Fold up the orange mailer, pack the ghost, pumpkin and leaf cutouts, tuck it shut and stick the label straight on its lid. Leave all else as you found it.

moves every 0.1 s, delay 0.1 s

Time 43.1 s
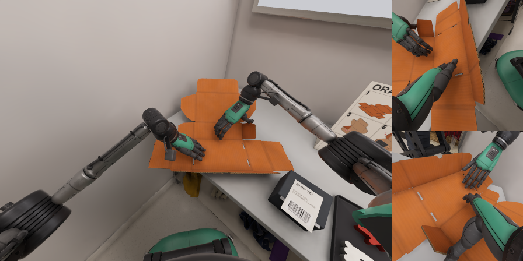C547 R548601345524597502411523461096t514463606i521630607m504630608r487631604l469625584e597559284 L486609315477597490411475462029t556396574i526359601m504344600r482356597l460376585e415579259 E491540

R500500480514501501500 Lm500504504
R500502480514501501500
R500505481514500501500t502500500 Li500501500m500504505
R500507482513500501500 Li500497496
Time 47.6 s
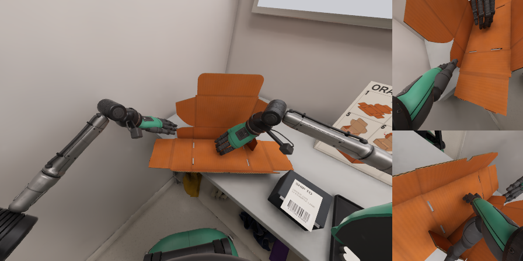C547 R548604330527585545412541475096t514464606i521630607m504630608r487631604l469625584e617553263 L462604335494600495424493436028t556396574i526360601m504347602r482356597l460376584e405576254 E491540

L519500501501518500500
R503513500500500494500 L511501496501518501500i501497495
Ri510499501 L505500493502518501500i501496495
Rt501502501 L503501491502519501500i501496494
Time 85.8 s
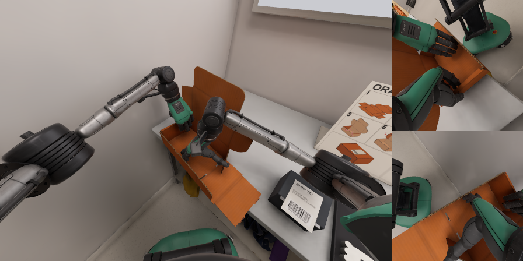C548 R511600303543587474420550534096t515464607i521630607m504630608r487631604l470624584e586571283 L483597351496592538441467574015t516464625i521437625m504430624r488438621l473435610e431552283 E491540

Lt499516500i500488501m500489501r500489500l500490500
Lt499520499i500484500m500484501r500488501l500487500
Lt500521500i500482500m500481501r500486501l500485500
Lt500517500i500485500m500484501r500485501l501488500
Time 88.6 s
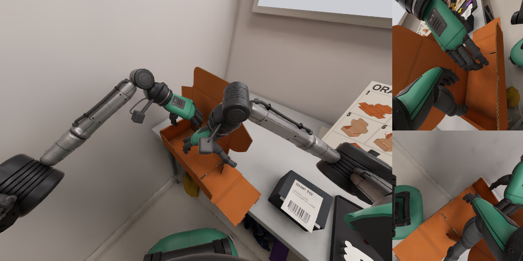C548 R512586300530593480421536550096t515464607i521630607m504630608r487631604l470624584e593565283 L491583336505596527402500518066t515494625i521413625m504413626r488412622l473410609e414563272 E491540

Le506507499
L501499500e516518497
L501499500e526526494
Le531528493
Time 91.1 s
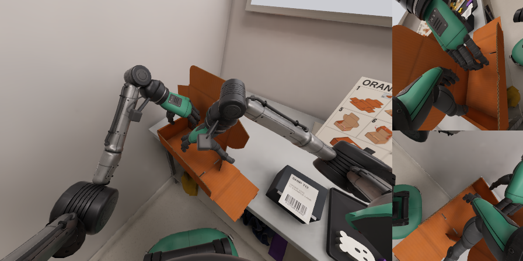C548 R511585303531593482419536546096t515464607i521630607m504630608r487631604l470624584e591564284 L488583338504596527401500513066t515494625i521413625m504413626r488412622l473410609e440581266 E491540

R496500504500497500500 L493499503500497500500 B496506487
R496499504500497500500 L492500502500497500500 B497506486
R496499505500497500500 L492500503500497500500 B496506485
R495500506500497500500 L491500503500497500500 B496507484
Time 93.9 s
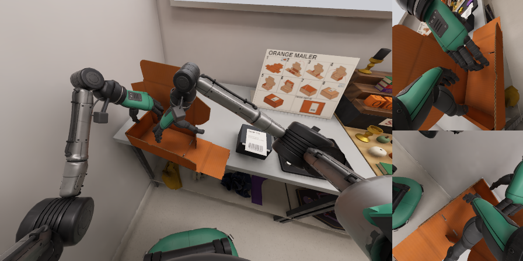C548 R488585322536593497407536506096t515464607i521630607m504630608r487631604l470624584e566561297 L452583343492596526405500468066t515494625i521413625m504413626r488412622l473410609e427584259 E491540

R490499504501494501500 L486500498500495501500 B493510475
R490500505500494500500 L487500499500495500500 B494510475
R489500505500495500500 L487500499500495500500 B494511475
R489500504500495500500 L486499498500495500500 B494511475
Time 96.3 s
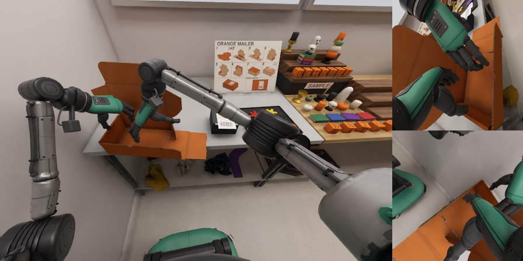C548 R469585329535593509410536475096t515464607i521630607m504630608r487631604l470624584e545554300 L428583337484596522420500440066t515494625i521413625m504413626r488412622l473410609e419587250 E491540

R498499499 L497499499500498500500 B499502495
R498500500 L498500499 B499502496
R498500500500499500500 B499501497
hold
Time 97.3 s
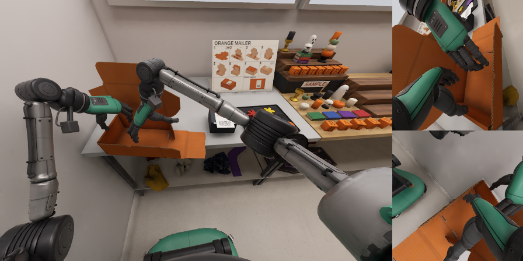C548 R468585329535593510410536474096t515464607i521630607m504630608r487631604l470624584e544554300 L426583337483596522421500438066t515494625i521413625m504413626r488412622l473410609e419587249 E491540

R542507503500512509500 L508533508500502500500
R555510504499514512500 L508543506
R554508504499514512500 L505542502500501501500
R552509504499514512500 L500536499
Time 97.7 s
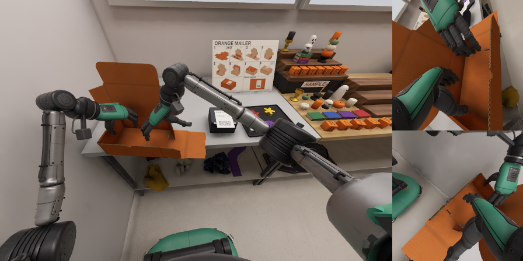C548 R483588329523597505404523488096t515464607i521630607m504630608r487631604l470624584e568563295 L429596339484596522420500440066t515494625i521413625m504413626r488412622l473410609e421591244 E491540

R550510505499515511500 L499528499
R550514507499515511500 L500518499
R548517510499514510500 L501512499e505504495
R539517509499512508500 L500509500
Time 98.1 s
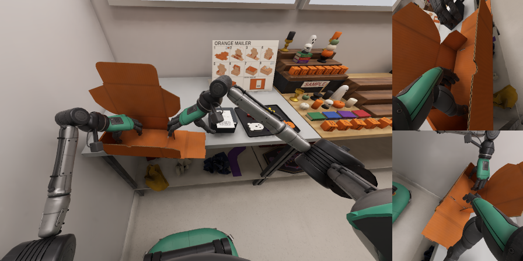C548 R504593332507600501401507509096t515464607i521630607m504630608r487631604l470624584e590568282 L429607339483596522420500440066t515494625i521413625m504413626r488412622l473410609e422593241 E491540

R527514507500509505500 L500509500
R514508504500505503500
L499505500
hold
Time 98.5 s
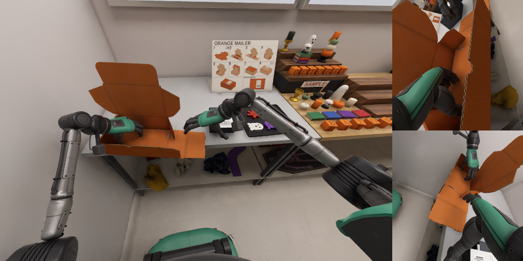C547 R513598334500600501402499520096t515464607i521630607m504630608r487631604l470624584e596569277 L429609340484596523420501440066t515494625i521413625m504413626r488412622l473410609e423593240 E491540

hold
hold
hold
R499500501 L499504500499500501500
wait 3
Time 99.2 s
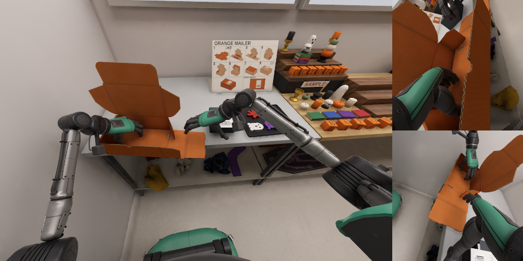C547 R513598334500600500402500520096t515464607i521630607m504630608r487631604l470624584e596569277 L429609340484596523420501440066t515494625i521413625m504413626r488412622l473410609e423593240 E491540

Rt505502502i500501500
Rt533523510i501504498m500504501r500501500
Rt559556505i503509494m500512500r499503500l498500500
Rt562588487i505511492m500516498r497509497l495500500 Li500499501
Rt530603465i504507494m500517493r496509496l492499500
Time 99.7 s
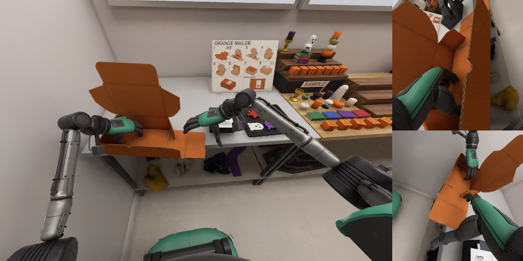C547 R513598334500600500402500520096t573513613i524639601m504642608r486635604l468624585e596569277 L429609340484596523420501440066t515494625i521413625m504413626r488412622l473410609e423593240 E491540

Rt489589459i503505496m500510495r496509494l492500499
Rt470555475
Rt475524491m500502499 Li501499500
Rt488508497i500501499
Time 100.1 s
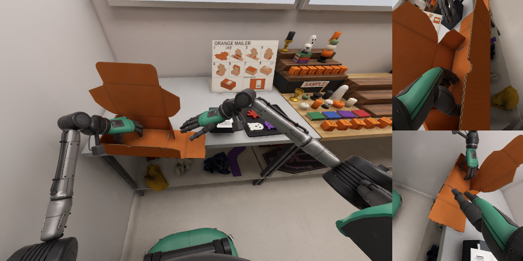C547 R513598334500600500402500520032t562601574i527644597m504653602r482644598l461622587e596569277 L429609340484596523420501440066t515494625i521413626m504413626r488412622l473410609e423593240 E491540

Rt494502501i500501498e497503499
Rt497501500e489514496
Re482523492
Ri500501498e477527491
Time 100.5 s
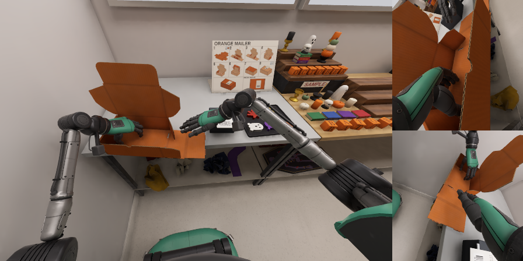C547 R513598334500600500402500519029t556604574i527642599m504654601r482644598l460622586e592574275 L429609340484596523420501440066t515494625i521413626m504413626r488412622l473410609e423593240 E491540

R500500501e474526491 Li501499500
Rl500501499e471525490
Ri500502497l500502498e477518493
hold
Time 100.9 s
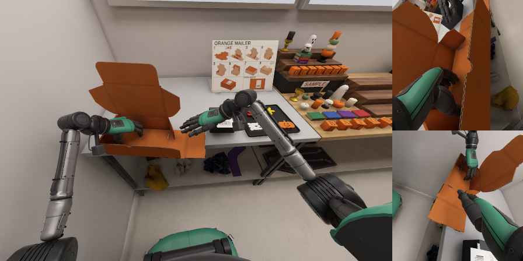C547 R513598334499600501402499519029t556604574i526641600m504654601r482644598l460623586e582584271 L429609340484596523420501440066t515494625i521413626m504413626r488412622l473410609e423593240 E491540

Rl500502498
R500500501
hold
R499501501
R491511503503500497500l500499501 L500506500
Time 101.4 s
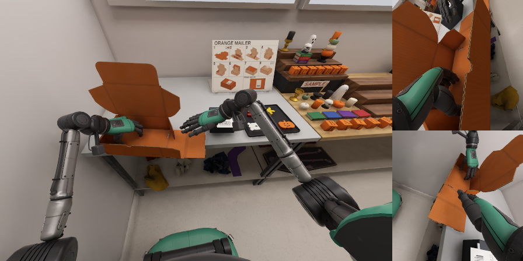C548 R513598335500600501402500519029t556604574i526641600m504654601r482644598l460624584e582584271 L429609340484596523420501440066t515494625i521413625m504413626r488412622l473410609e423593240 E491540

R479524506508500494500 L500508501
R466521505509500491500 L499510501
R456507502507502490500 L499512500i501499500
R453498498507506492500 L499513500
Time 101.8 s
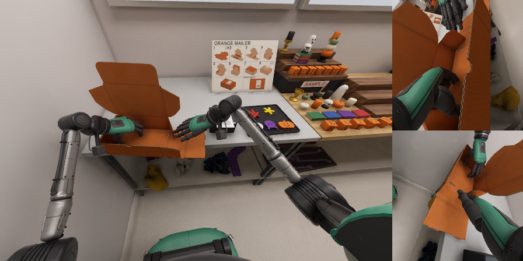C547 R501604337511599510403509521029t556604574i526641600m504654602r482644598l460623585e574585275 L429609340485596524420502440066t515494625i521413625m504413626r488412622l473410609e423593240 E491540

R454499494509510495500
R460502495510512498500m501500500 Li501498500
R466504500510513500500
R476504505509512502500 Lt501499500
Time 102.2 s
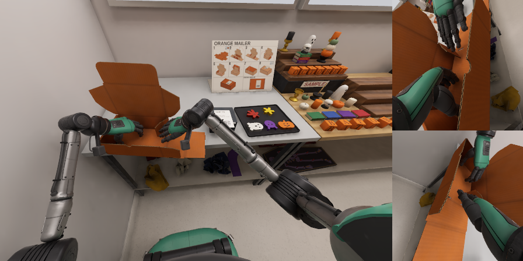C547 R485605335519596520408510538028t556604574i526641600m505653602r483643599l460623585e563587276 L429609340485596524420502440066t514494625i520413625m504413626r488412622l473410609e423593240 E491540

R484504507507509502500 Lt502499500i502498501
R492503506504505501500
R496502504
R507500499497496500500r499501499 Lt502499500i502498501
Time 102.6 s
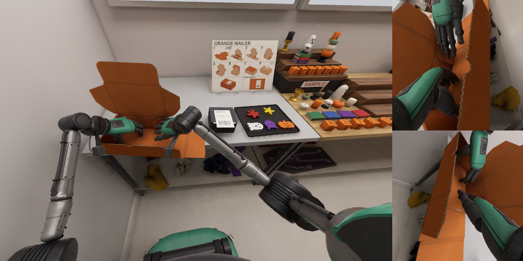C547 R481606337519595525412505546028t556604574i526641600m505653602r483644598l461623585e560588275 L429609340485596524420502440066t514494624i520413625m504413626r488412622l473410609e423593240 E491540

R518497492492489499500e514499498
R533499491489488503500r499501499 Li503498501
R543504494488490509500r499501499 Lt502499500
R550508496487492513500
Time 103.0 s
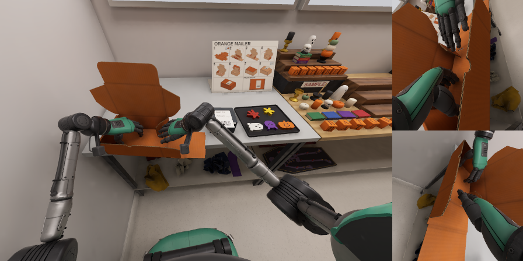C547 R492606333511598516406505532028t556604574i526641600m505653602r482645597l460623585e570588272 L429609340485596524420503440066t515494624i521413626m504413626r488412622l473410609e423593240 E491540

R552509496487493515500 Lt502500500
R547512488491495516500r501499501
R540516475496497518500e537505448 Lt502499500i502497500
R530517463500498517500e533505436 Lt502499500
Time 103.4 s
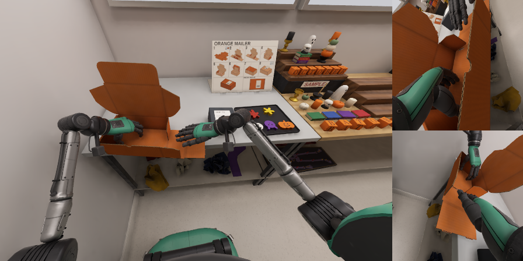C547 R510610326486599505404486525028t556604574i526641600m505653602r482645597l460623585e587589256 L429609340485596525420503440066t515494624i521413626m504413626r488412622l473410609e423593240 E491540

R522516456503498515500e527500433
R512514451503498512500e520496436
R503511449501499509500
R489507454499498503500
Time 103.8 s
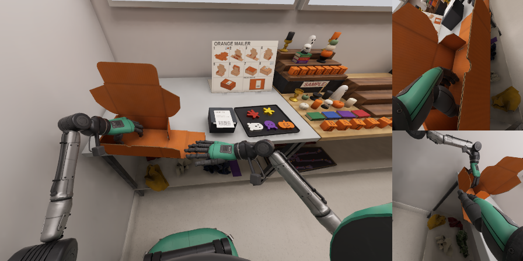C547 R515615307468594508408467522028t556604574i526641600m505653602r483645598l460623585e596588230 L428609340485596524420503440066t515494624i521413625m504413626r488412622l473410609e423593240 E491540

R477503465497497498500
R467499485495496492500
R463495507494495487500
R474491530495494485500e470514565
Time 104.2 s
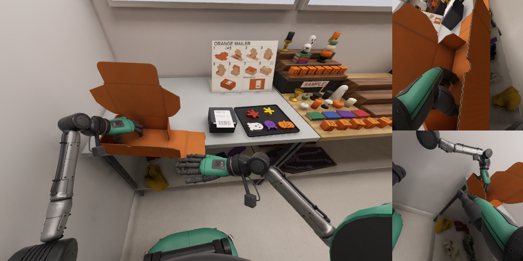C547 R504615298477597501404477518028t556604574i526641600m505653602r483645598l460623585e592591235 L429609340485596524420503440066t515494624i521413625m504413626r488412622l473410609e423593240 E491540

R491489546496494486500e472504567 Lt503499501
R499489553497493486500e474495567
R497490555497494485500l499500500e471488566 Li502496501
R486486551497493486500e464483564
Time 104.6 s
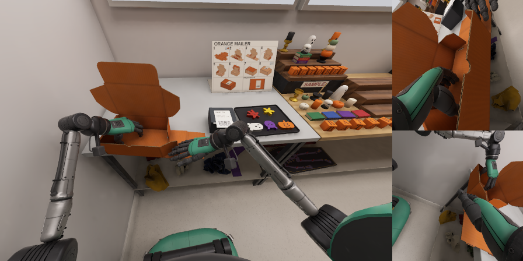C547 R502611317498600496400499510028t556604574i526641600m505653602r484644598l460623585e580590262 L428609340485596524420502440066t515494625i521413625m504413626r488412622l473410609e423593240 E491540

R475479544497491487500r498501499e457478561
R467480535496487491500m498501499 Lt502501500i502495500
R463487527494484494500 Lt501497500i501499500m500501500
R466495516493482498500m498502498e462472533 Lt500493500i500502500m500503500
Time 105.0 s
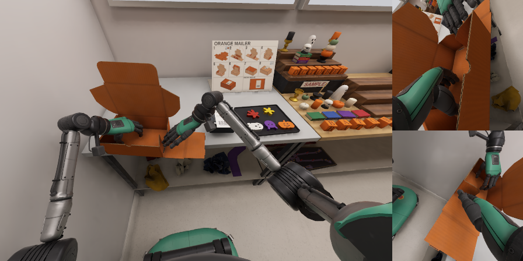C547 R491604332514599490401513492028t556604574i526641600m504652603r484645597l460623585e561580284 L429609340485596524420503440065t515493625i520413626m504413626r488412622l473410609e423593240 E491540

R472499507493482500500m499502498l500501499e474473526 Lt501489500i500505500
R481502501493485501500i501503496e486478518
R488503498495489501500m501500500l500499500e492484513 Lt501493500i501503500
R493503498497494501500i501504495m501501499l500501499e497491506 Lt502497500i501502500m500499500
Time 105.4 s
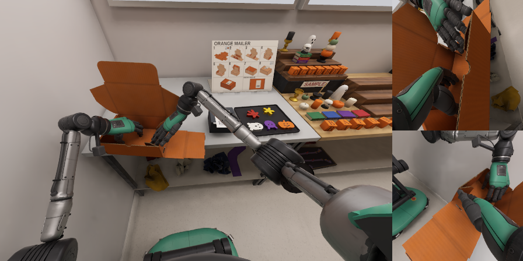C547 R483603332517597484405511470029t556604574i526640601m504654601r482645597l460623585e553570293 L429609340485596524420502440060t513490625i520414625m504415626r488412622l473410609e423593240 E491540

R497502500i502504494l500499500e500496502 Lt502499500i501501500
R504500504502504500500i502504494m500500499e511500500 Lt502501500
R511499507505511500500i502504493m500500499l500499501e523503497 Li501500501m500499500
R522500504507516501500i502504493m500499500 Lt502502500
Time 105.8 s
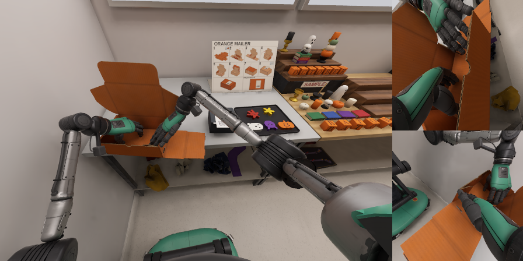C547 R485603333516598486404512474029t556604574i526642599m504654601r482645597l461622585e558570293 L429609340484596524420502440060t513489624i520414625m504414626r488412622l473410609e423593240 E491540

R532502499508518503500i502503493m500499501 Lm500499500
R541506492508517504500 Li501499500
R547507487508516506500i500501497 Lt502503500
R543508482507515508500i499499502
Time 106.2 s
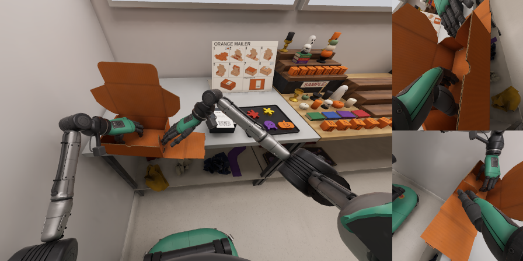C547 R500605330508600495400507499030t556604574i528645593m504653602r483645597l460623585e579576282 L429609340485596524420502440060t513490624i519414625m504414626r488412622l473410609e423593240 E491540

R534509477506515510500i499501501
R523509472505514512500i499498503
R515508469503513513500
R510508468502513513500
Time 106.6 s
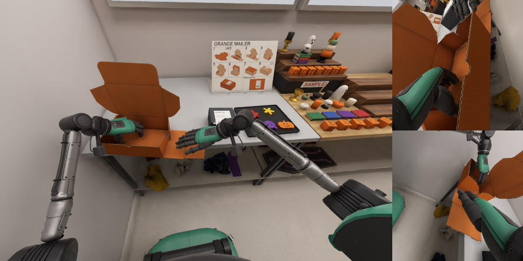C547 R510608319490599503402490520030t556604574i527643596m504653602r482645597l460623585e600578261 L429609340485596524420502440061t513490624i519415625m504414626r488412622l473410609e423593240 E491540

R508510468503513514500
R505513467504513514500
R501517468504512513500
R495522468505512513500
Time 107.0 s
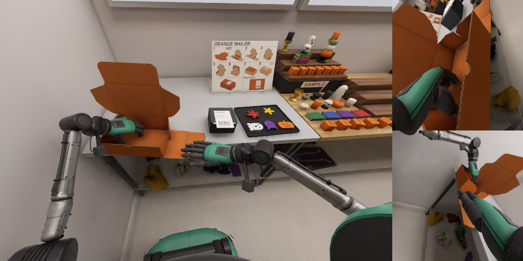C547 R511613305472595512412470536029t556604574i527643597m504653602r482645597l460623585e611574239 L429609340485596524420502440061t513490624i519415625m504414626r488412622l473410609e423593240 E491540

R490526469505512513500
R490523472505511511500
R492518479504508508500
R495511488502505504500
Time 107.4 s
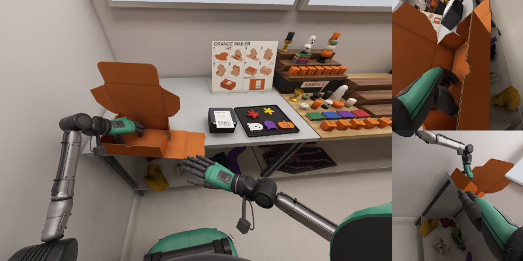C547 R508621294460588524424453545029t556604574i527643597m504653602r482645597l460623585e609575220 L429609340484596524420502440061t513490624i519414625m504414626r488412622l473410609e423593240 E491540

R497506496
R499502501500500500500
hold
hold
